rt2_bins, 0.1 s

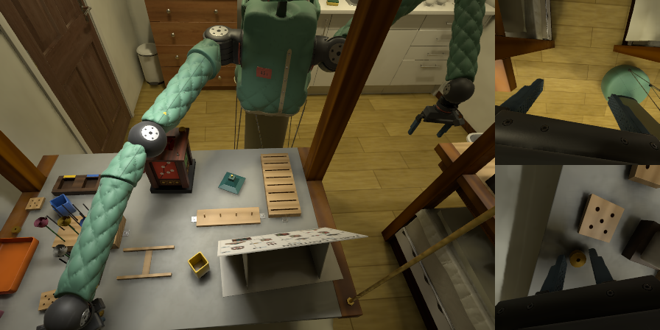R 1047 -480 19, -15 -14 -98, -70 -68 21, 39. L 289 659 204, 0 0 -100, 0 -100 0, 110. Base. Camera 1149 -37 937, -63 -3 -78, -10 99 3

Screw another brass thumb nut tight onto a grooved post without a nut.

0 128 128 128 128 128 128 165 128 128 128 128 128 128 0 128 128 128
